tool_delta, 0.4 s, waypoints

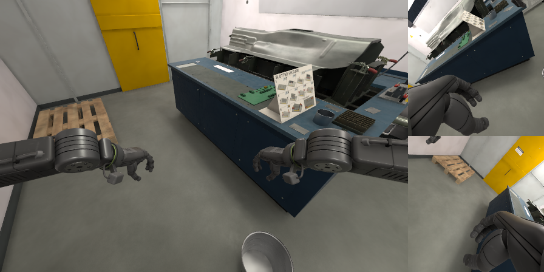R 183 391 290, 0 100 0, -50 0 87, 28, tips 12 19 104, 20 59 105, 5 59 105, -8 34 56, -18 33 50. L -186 392 289, 1 100 0, -50 0 -87, 28, tips 13 -19 105, 20 -60 106, 5 -60 106, -8 -33 55, -18 -33 50. Base. Head 0 40. Camera 1329, 0 64 76, 100 0 0

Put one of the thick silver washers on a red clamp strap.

R500500500t500500500m500499500r500500499l499500499 L500500500500500500499t500501500m500500500r500500500l500500500 B600578446 E501500
